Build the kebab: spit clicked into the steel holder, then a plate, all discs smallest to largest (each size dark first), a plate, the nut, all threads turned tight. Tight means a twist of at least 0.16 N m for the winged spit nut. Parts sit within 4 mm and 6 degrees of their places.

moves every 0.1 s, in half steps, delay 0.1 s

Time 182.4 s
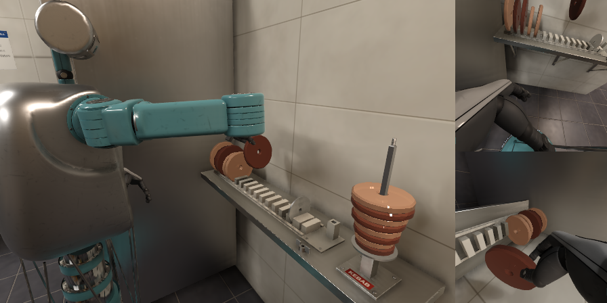C518 R524562479575561526450525583004t516533624i517559625m506545562e509519379 L408612459532565431441456432096t515512623i521394624m504394625e311589451

R544446414469496480500
R542446413469496480500
R544446414470496478500
R544448414470496478500e486476457
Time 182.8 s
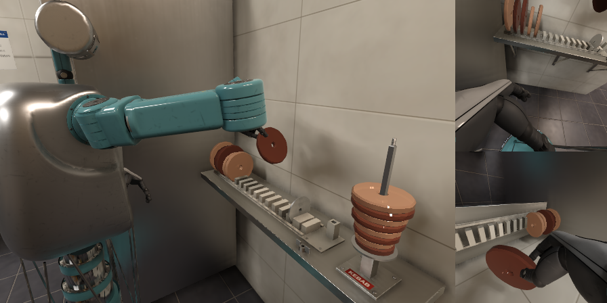C518 R533551461582555517453549573004t516533624i517559625m506545562e508513367 L408612459532565431441456432096t515512623i521394624m504394625e311589451

R544448414470498478500
R544446414470498478500
R544446414469498480500
R544446412469496480500
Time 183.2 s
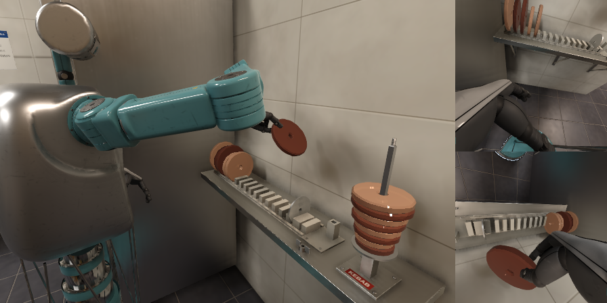C518 R542540442589545509459570559004t516533624i517559625m506545562e505509358 L408612459532565431441456432096t515512623i521394624m504394625e312590451

R544448412470496478500
R544448412470498478500
R545448415470498478500
R545446415470498478500
